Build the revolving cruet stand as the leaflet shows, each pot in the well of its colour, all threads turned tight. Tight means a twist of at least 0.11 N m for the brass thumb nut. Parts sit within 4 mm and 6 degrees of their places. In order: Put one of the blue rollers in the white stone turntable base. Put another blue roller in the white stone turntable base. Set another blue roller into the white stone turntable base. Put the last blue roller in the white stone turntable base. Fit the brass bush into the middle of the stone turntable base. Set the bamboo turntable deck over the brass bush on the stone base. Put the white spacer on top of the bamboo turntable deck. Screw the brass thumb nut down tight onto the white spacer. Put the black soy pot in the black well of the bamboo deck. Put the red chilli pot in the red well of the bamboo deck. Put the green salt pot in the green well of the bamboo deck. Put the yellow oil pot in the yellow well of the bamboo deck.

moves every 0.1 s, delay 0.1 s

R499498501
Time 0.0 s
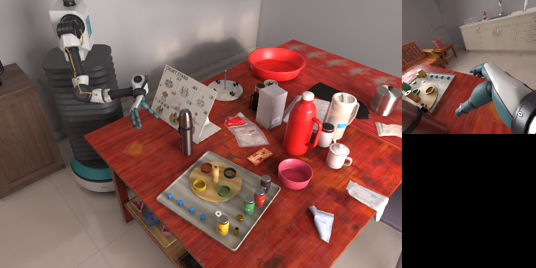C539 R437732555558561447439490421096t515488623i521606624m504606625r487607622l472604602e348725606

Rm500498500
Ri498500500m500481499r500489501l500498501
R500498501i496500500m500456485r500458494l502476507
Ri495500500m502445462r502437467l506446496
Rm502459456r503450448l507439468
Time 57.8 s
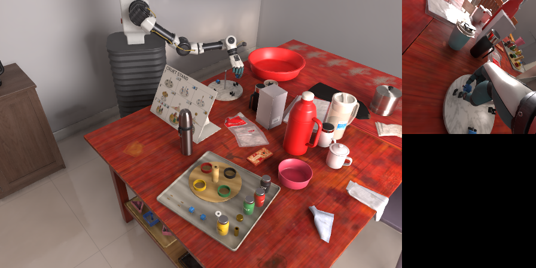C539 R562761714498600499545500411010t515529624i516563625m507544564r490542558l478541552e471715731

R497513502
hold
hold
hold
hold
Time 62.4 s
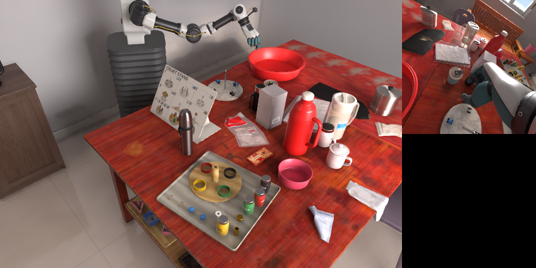C539 R582702703516598510553500415019t515523624i515571625m506544574r490540566l478539560e488690723

B496497501
B492495502
B489493503
B486491503
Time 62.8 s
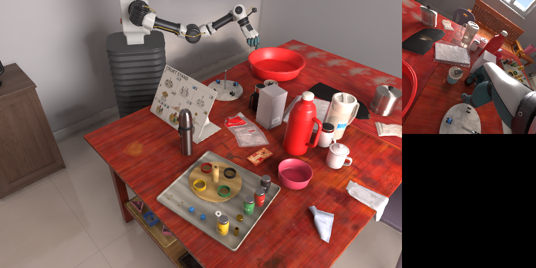C539 R581703702516598510553500415019t515523624i515571625m506544574r490540566l478539560e487690722

B483489504
R499499501 B480487505
B477485506
B474484506
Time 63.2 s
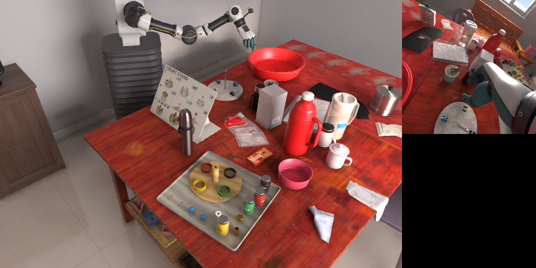C539 R575702698516598510554500416019t515523624i515571625m506544574r490540566l478539560e482690718

B472482506
B469480507
B466478508
B464477509
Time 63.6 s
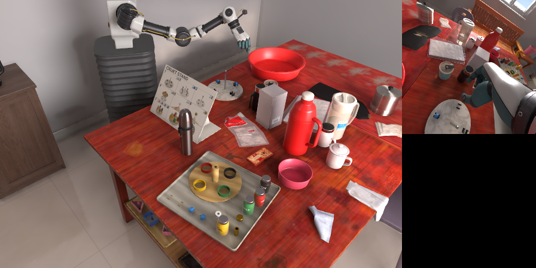C539 R564703691515598510556500417019t515523624i515571625m506544574r490540566l478539560e469690708

B462475509
B460473510
B458472510
B456471511
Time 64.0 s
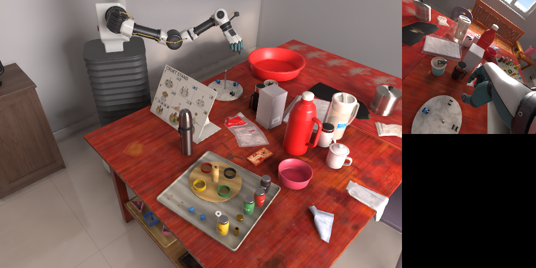C539 R553703683515598511558500419019t515523624i515571625m506544574r490540566l478539560e460690700

B454470511
B452469512
B451468511
B450467512
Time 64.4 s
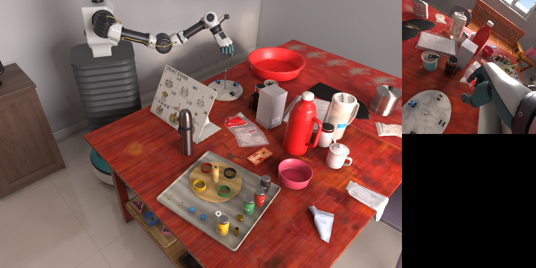C539 R539702673515598511561500421019t515523624i515571625m506544574r490540566l478539560e445690686

B449467512
B449467512
B448466512
B447465513
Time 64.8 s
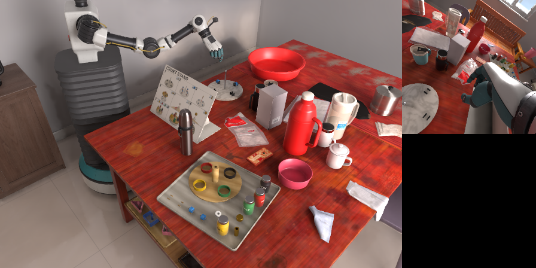C539 R523702660514598512563500423019t515523624i515571625m506544574r490540566l478539560e429690671

B447465513
B448465513
B448465513
B448466512
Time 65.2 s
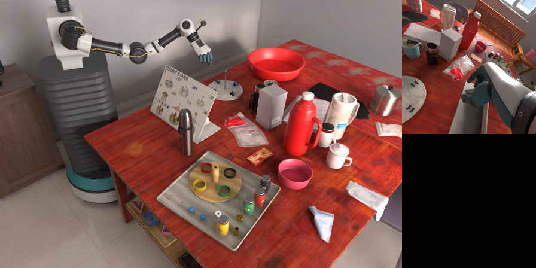C539 R507702647514598512566500425019t515523624i515571625m506544574r490540566l478539560e414690654

B447466512
B448466512
B450467512
B452468512
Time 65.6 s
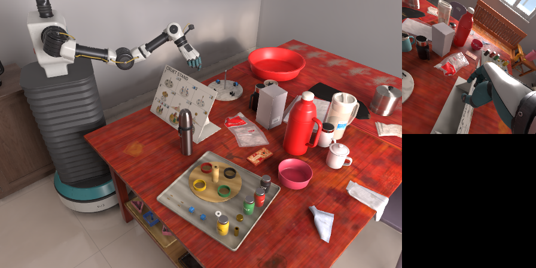C539 R492702633514598513569500428019t515523624i515571625m506544574r490540566l478539560e398690637

B453469512
B454470511
B455471511
B457472510
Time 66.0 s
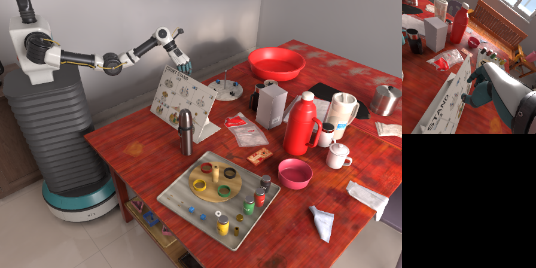C539 R480703621513598513571500430019t515523624i515571625m506544574r490540566l478539560e385690621

B459473510
B460474509
B463476509
B465477508
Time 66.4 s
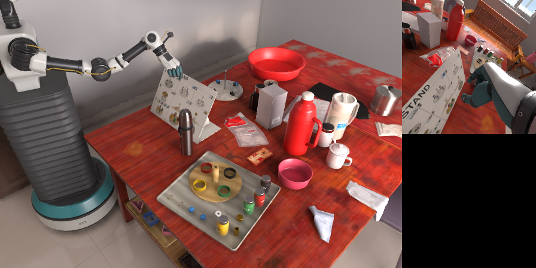C539 R469703609513598514573500432019t515523624i515571625m506544574r490540566l478539560e374690607

B468479508
B471481507
B474483506
B476484506
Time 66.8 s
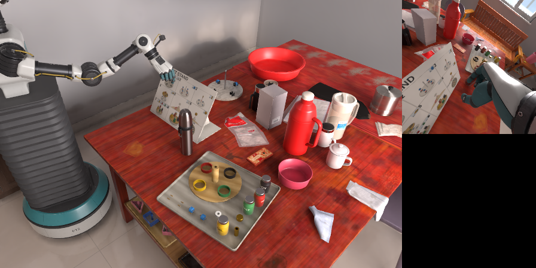C539 R460702600512598514575500434019t515523624i515571625m506544574r490540566l478539560e366690595

B479486506
B482489505
B485491503
B488492502
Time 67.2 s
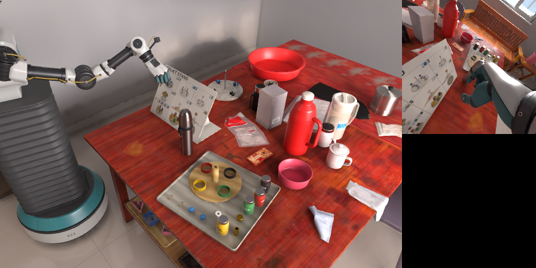C539 R455702595512598514576500435019t515523624i515571625m506544574r490540566l478539560e360690588

B491494502
B494496502
hold
B499497500
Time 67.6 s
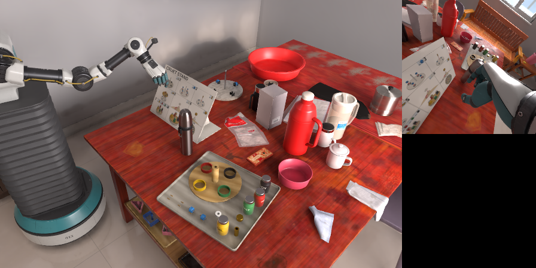C539 R453702592512598514576500435019t515523624i515571625m506544574r490540566l478539560e358690584

B500493498
B499486497
B498479497
B497473496
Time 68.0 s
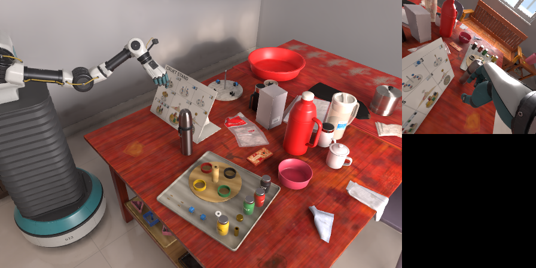C539 R455702589512598514576500435019t515523624i515571625m506544574r490540566l478539560e359690581

B497467495
B496462493
B496458493
B496453492
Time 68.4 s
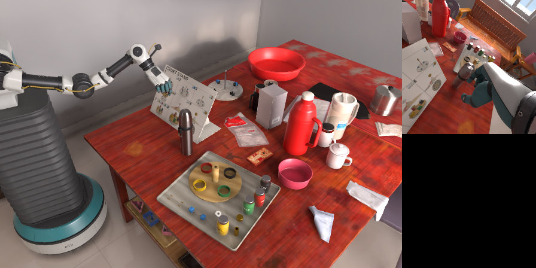C539 R460703571512598514575500433019t515523624i515571625m506544574r490540566l478539560e363690567

B496449492
B495447492
B494445491
B494444491
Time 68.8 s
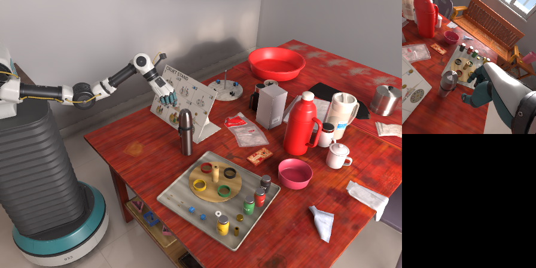C539 R467703547513598514573500432019t515523624i515571625m506544574r490540566l478539560e370690546

B494442490
B494441491
B494442491
B495443491
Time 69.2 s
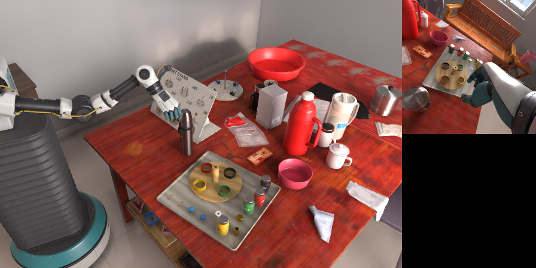C539 R474703519513598513571500430019t515523624i515571625m506544574r490540566l478539560e377690521

B495446491
B495448491
B495452492
B496455493
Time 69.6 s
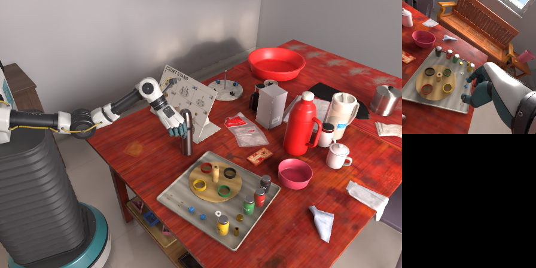C539 R481703493513598513569500428019t515523624i515571625m506544574r490540566l478539560e384690497

B496460494
B497464494
B497471495
B498477496
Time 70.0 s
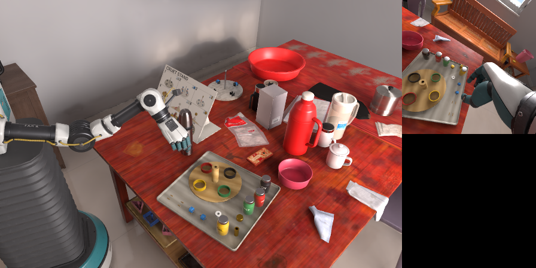C539 R485703473514598513568500427019t515523624i515571625m506544574r490540566l478539560e388690478

B498483497
B499488498
hold
hold
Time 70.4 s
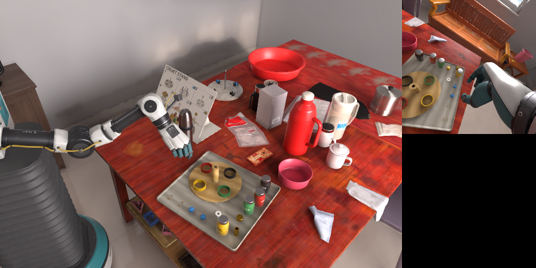C539 R486702466514598513568500426019t515523624i515571625m506544574r490540566l478539560e390690470

hold
hold
hold
hold
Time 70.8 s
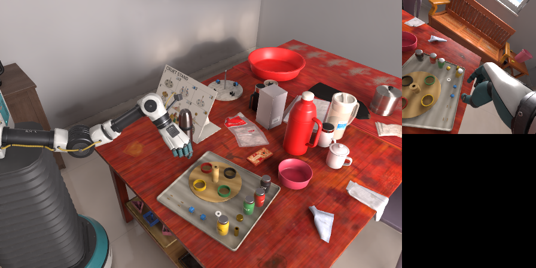C539 R486702467514598512568500426019t515523624i515571625m506544574r490540566l478539560e390690470

R498511497502499498500t500495500i499505500
R498525495504498495500
R497541490506497493500
R498548488508496492500i500501500
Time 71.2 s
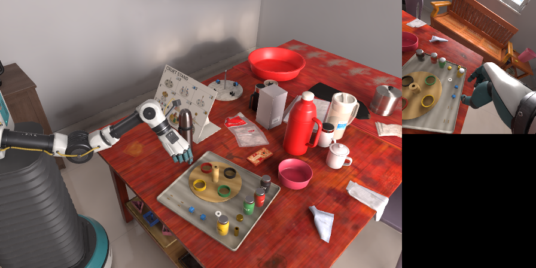C539 R486709465517597516569500427025t515519624i515575625m506544574r490540566l478539560e389695468

R497555486509496491500
R497555486510496491500
R497555486510496491500
R498555486510495491500
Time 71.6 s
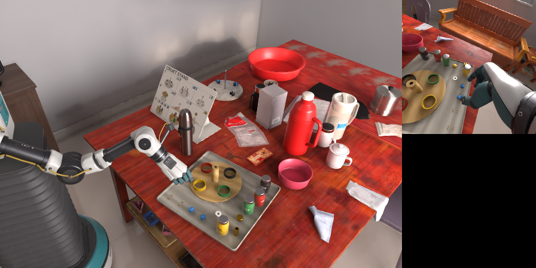C539 R486730460527592529573500431026t515518624i515576625m506544574r490540566l478539560e380712458

R498556486509495491500
R498555486509496491500
R498553487509496492500
R498549488509496493500
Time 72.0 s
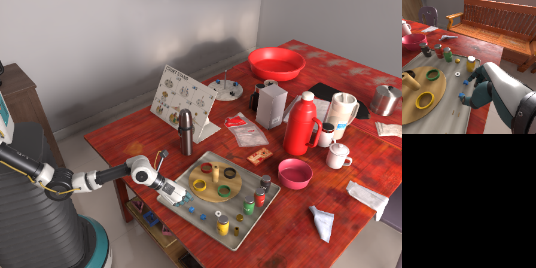C539 R486753455535584542577500436026t515518624i515576625m506544574r490540566l478539560e371723447

R498538490507497494500
R498526493505498496500
R498513497503499498500
R499503499
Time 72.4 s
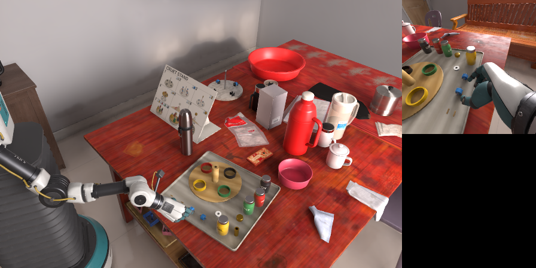C539 R486767451538577551580500439026t515518624i515576625m506544574r490540566l478539560e367726442

hold
hold
R503504506
R507511511500500499500
R509516515
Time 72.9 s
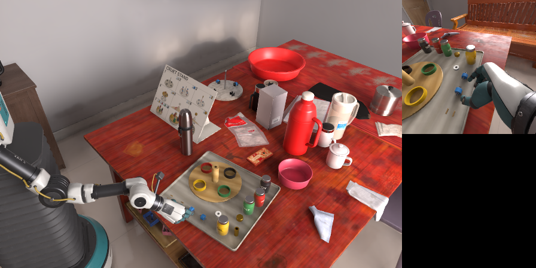C539 R486768451539577551580501439026t515518624i515576625m506544574r490540566l478539560e367726442

R508516513
R506513511
R504510508
R502505506
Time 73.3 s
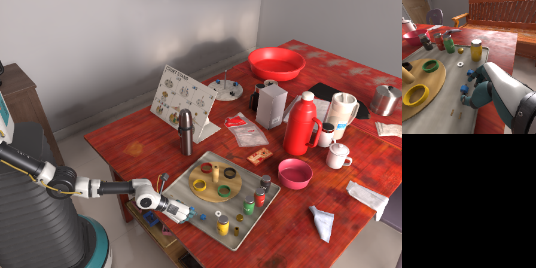C539 R490775456539576551580500440026t515518624i515576625m506544574r490540566l478539560e373721448

hold
hold
hold
hold
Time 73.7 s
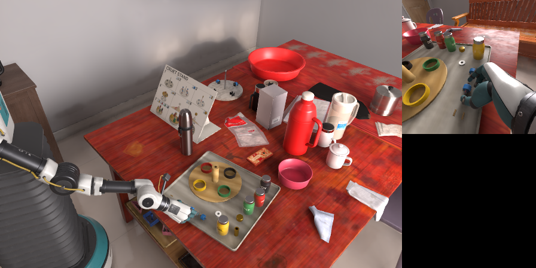C539 R491777458539576551580500439026t515518624i515576625m506544574r490540566l478539560e375719450

Rt500505500i500495500
R499497500500501500500
Rt500505500i500495500
Rt500504500i500495500
R498498501t500503500i500495500
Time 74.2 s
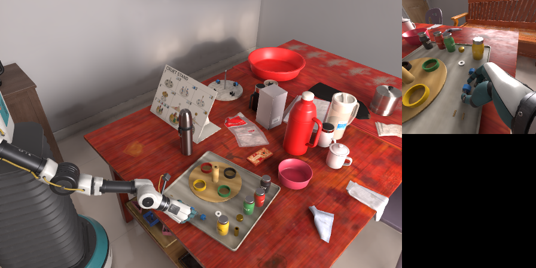C539 R491777458539576551579500439019t515523624i515570625m506544574r490540566l478539560e375719450

Rt500504500i500495500
Rt500502499i500497499
Rt501506498i501493498m500500497r500500497l501501498
hold
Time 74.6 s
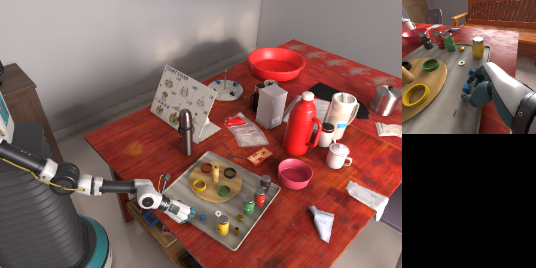C539 R491777458539576551579500439017t515524624i515568625m507544574r490540566l478539560e375719450

R499496500t501508499i501493499m500500497r500500497l501500497
R499488500m500500497r500500497l500500498
R499477501t500507499m500500497l500500498
R503463502m500500497r500500497l500500498
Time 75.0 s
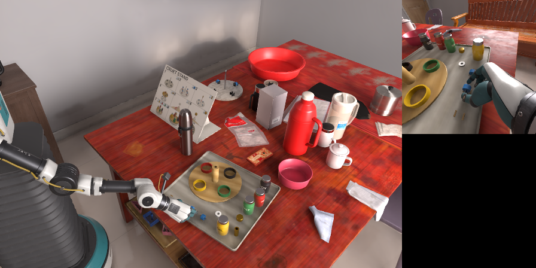C539 R491773458539576551579500439016t515525624i515568626m507544569r491540562l479540556e373720449

R507452503
R513444505500501500500m500500497r499501498l500501498
R514442506
R516439507500501500500
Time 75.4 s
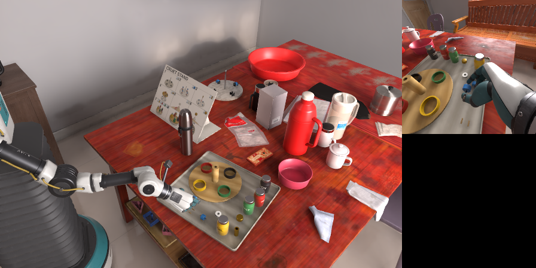C539 R495757459540576551579500438016t515525624i515568626m507544566r490540559l479540554e374720448

R516439506499501500500m500501498r500501499l500501498
R516439506
R515441506500501500500
R515440506r500501499
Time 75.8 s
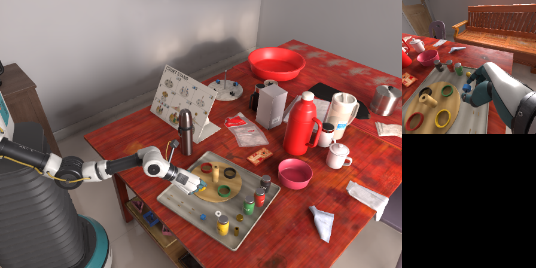C539 R502734461540577550578500437016t515525624i515568626m507545564r490541558l478541552e381712451

R515441506500501500500
R515443506500501500500
R514446506500502500500
R510456505
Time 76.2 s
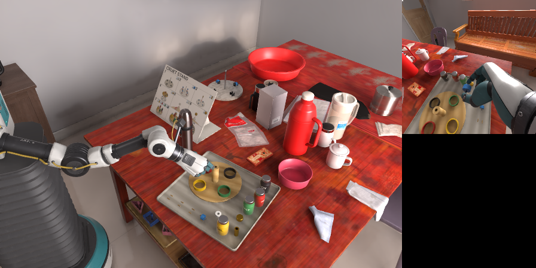C539 R508712463541577550577500436016t515525624i515568626m507545564r490542558l478541552e390698454

R506469503
R502483501
hold
hold
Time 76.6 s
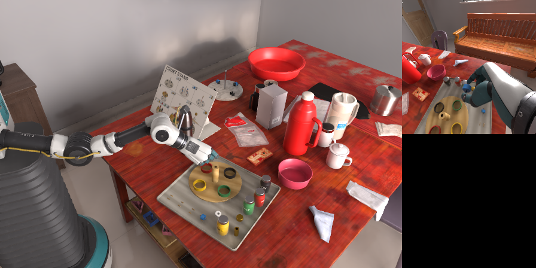C539 R511701464541577549576501435016t515525624i515568626m507545564r490542558l478541552e394688457

hold
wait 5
B500502499
B499508497
B499517493
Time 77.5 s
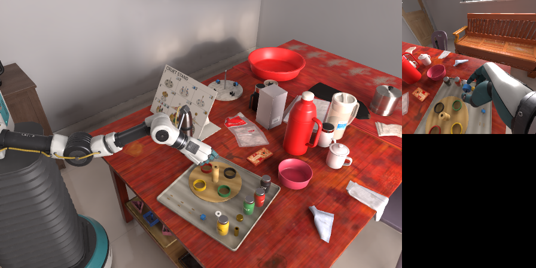C539 R511701464541577549576500435016t515525624i515568626m507545564r490542558l478541552e394688457

B498526489
B498535485
B497543481
B497550478
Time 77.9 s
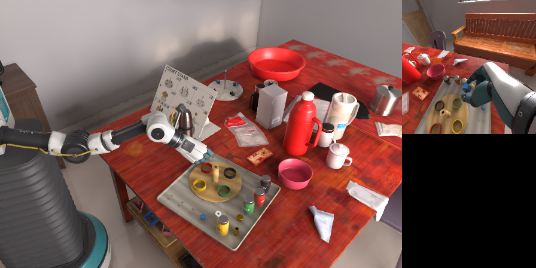C539 R506701467543577548574501433016t515525624i515568626m507545564r490542558l478541552e389688464

B497556476
B496562474
B496566472
B496568471
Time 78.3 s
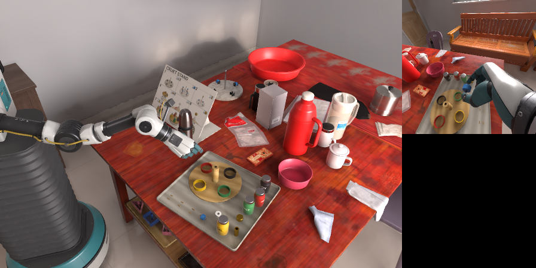C539 R496701473546577545569501428016t515525624i515568626m507545564r490542558l478541552e378688478

B497571470
B496571469
B496572469
B496569470
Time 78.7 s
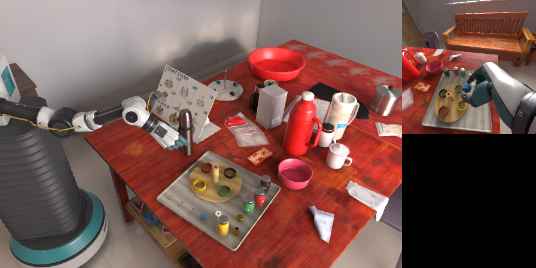C539 R483701483550577541563500422016t515525624i515568626m507545564r490542558l478541552e366688498

B497566472
B497563473
B497557476
B497551478
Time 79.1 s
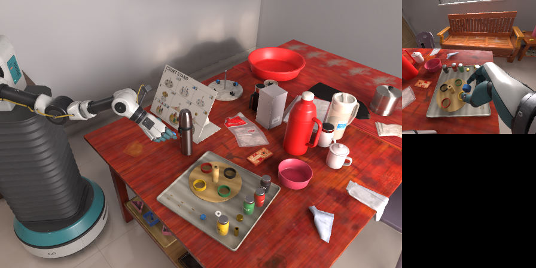C539 R471701494553577536556500417016t515525624i515568626m507545564r490542558l478541552e357688517

B497544481
B497536484
B498527488
B499518492
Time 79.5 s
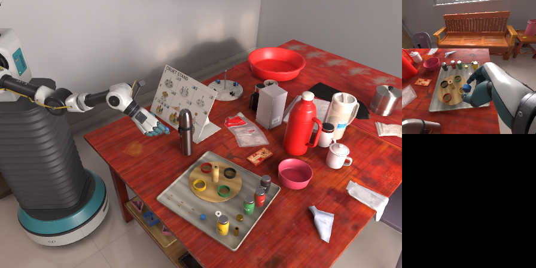C539 R464701501555577533552500414016t515525624i515568626m507545564r490542558l478541552e351688531

B499509496
B501504499
B504504500
B508509501
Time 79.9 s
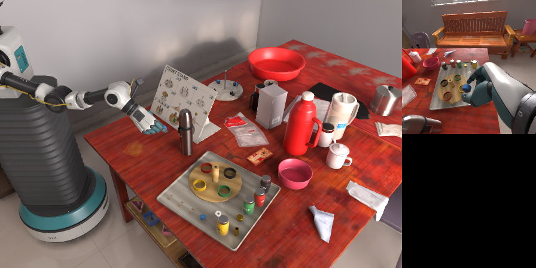C539 R462701503555577533550500414016t515525624i515568626m507545564r490542558l478541552e349688535

B511515501
R500497507499500500500 B515521501
B519525500
B523529501
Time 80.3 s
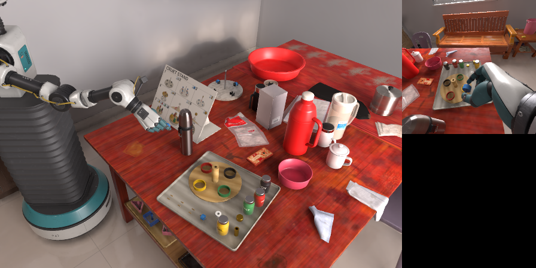C539 R467701509555577533550500414016t515525624i515568626m507545564r490542558l478541552e354688541

B526534501
B529537501
B532541501
R498497502 B534545502
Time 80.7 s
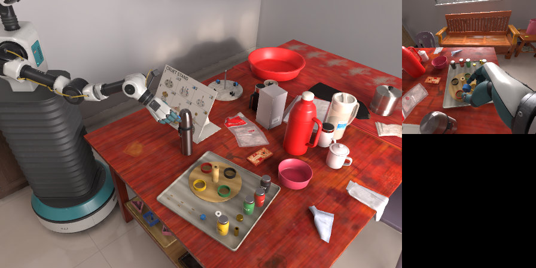C539 R477701523555577533551500414016t515525624i515568626m507545564r490542558l478541552e364688555

B537549502
B540551502
B542554501
B542556502
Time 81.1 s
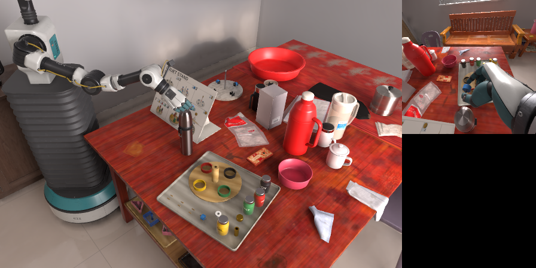C539 R492701544555577533551500414016t515525624i515568626m507545564r490542558l478541552e380688575

B544558502
B545559502
B547560502
Rt502506499 B548562502
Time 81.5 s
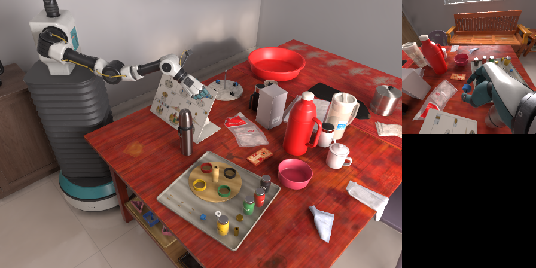C539 R511701569555577533551500414016t515525624i515568626m507545564r490542558l478541552e397688599

B548561502
B547561502
B546560502
B546560502
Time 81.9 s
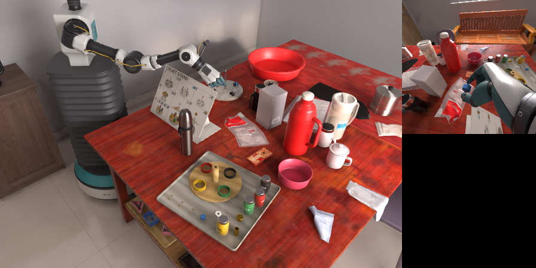C539 R531701596555577533552500415016t516525624i515568626m507545564r490542558l478541552e417688626

B545559502
Rt499507499i501493498 B544557502
B542555502
B541553501
